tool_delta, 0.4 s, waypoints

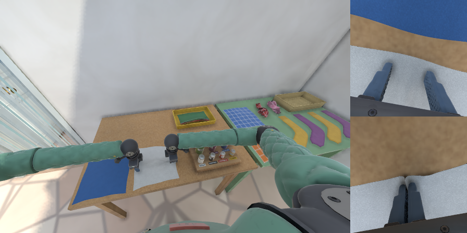R -15 741 377, 0 100 0, 16 0 -99, 2. L -236 737 340, 0 100 1, -16 0 99, 51. Base. Head -12 42. Camera 755, 0 68 74, 100 0 0

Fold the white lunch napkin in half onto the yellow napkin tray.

R500500503500500500498 L500499507 B500500500
